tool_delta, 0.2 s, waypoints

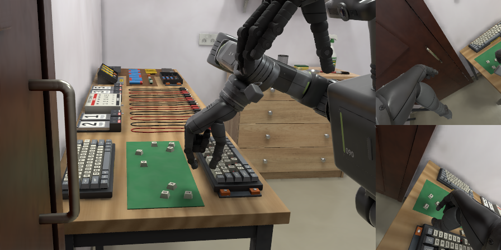R 46 315 776, 4 100 0, -100 4 1, 11, tips 15 28 125, 15 66 126, 6 43 74, -10 40 66, -21 39 60. L 133 67 522, 0 100 0, 99 0 16, 96, tips 15 12 123, 21 -106 124, 4 -106 125, -13 -107 122, -28 -104 102. Base. Camera 387, 1 29 96, 100 -4 0

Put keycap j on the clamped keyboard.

R519529523496500506501t500500500i500500500m500500500r500500500l500500500 L500500500 B500500500
